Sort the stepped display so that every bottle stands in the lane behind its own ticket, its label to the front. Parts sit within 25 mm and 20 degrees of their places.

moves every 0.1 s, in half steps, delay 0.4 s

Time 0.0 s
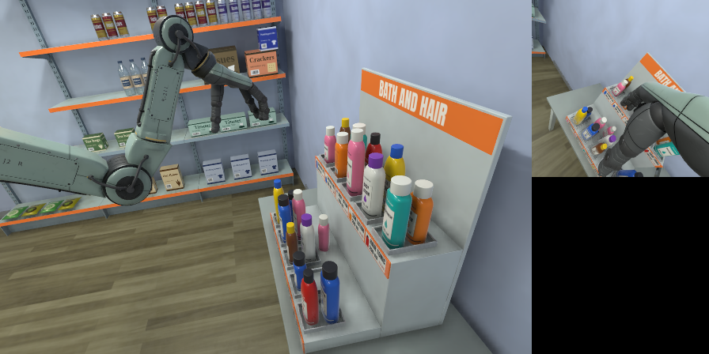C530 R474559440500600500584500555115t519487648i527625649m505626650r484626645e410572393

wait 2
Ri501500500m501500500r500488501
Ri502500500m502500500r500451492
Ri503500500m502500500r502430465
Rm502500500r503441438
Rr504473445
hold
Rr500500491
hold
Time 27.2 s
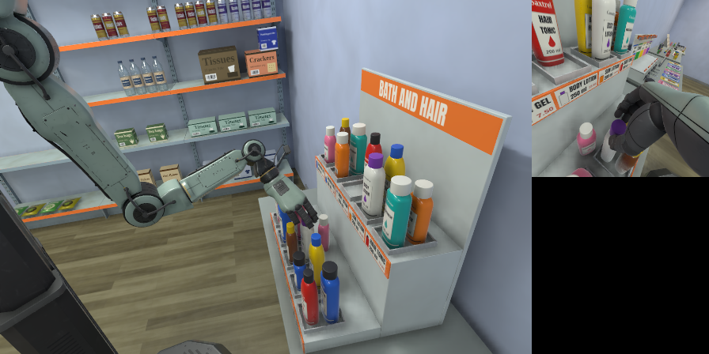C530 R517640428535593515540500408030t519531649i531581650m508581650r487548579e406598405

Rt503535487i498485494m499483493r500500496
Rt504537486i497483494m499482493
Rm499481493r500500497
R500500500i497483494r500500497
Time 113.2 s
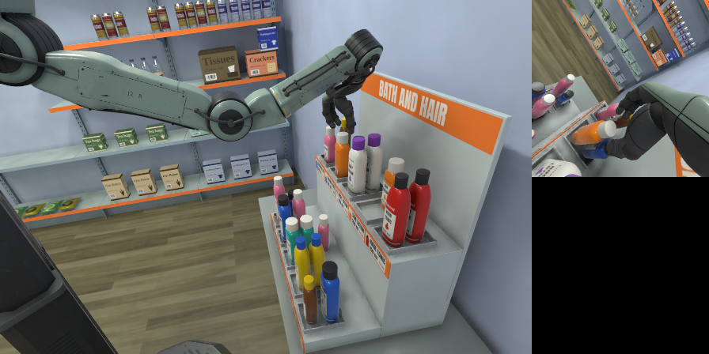C530 R552579461524597510461500592055t520519648i531593650m508593650r487548580e474547412

R500526502t500505500i500495500m500495500
R500532500t500508500i500492500m500492500
R500528500t500510500i500490500m500490500
R500520500t500510500i500489500m500489500
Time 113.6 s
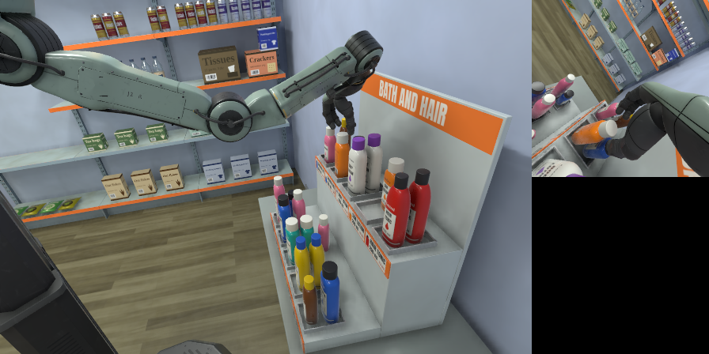C530 R552580461524597510461500592055t520519648i531593650m508593650r487548580e474547412

R498510500t500509500i500489500m500489500
R498504500t500509500i500496500m500495500
Rt500504499m500498499
Rt502518495i498492498m499492496r500500497
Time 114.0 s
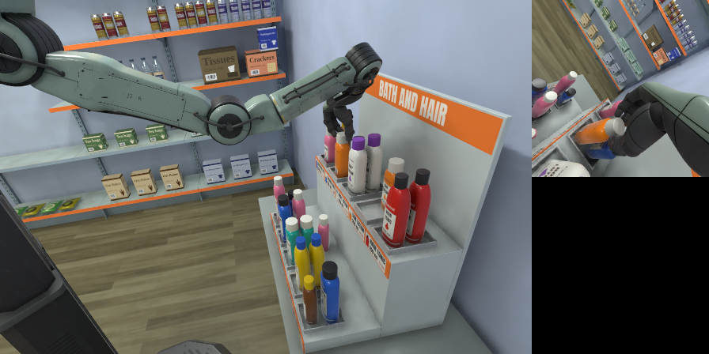C530 R552587461524597510461500592033t520529648i531582650m508582650r487548580e473549412

Rt504531489i498485495m499485493r500500496
Rt504535487i497482494m499483492
Rt504535487i497480494m499481493r500500496
R500498500m499481493
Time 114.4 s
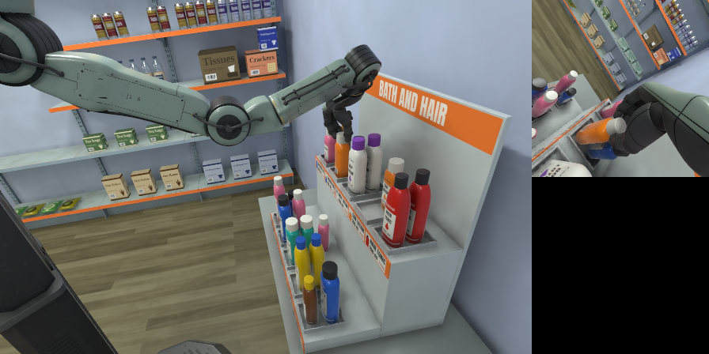C530 R552587461524597510461500592028t519532649i531580650m508578650r487548579e473549412

R500490500r500500497
R500480500t504534487m499482492r500501497
R498462500500502500500t503532488i498482494m499484493r500501497
R496450498500506500500t503530490i498483495m500485494r500501497
